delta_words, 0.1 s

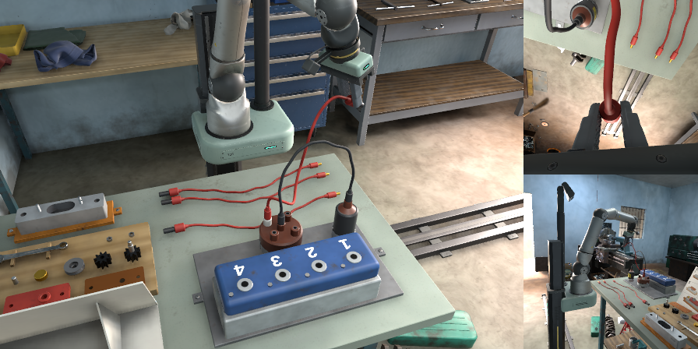R 201 458 868, 28 95 16, -63 5 77, 21. Base. Camera 819, 0 61 79, 100 1 0

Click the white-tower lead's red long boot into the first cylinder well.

R left 15 up 37 near 17 tipnear 6 tipright 1 close 21 B500500500
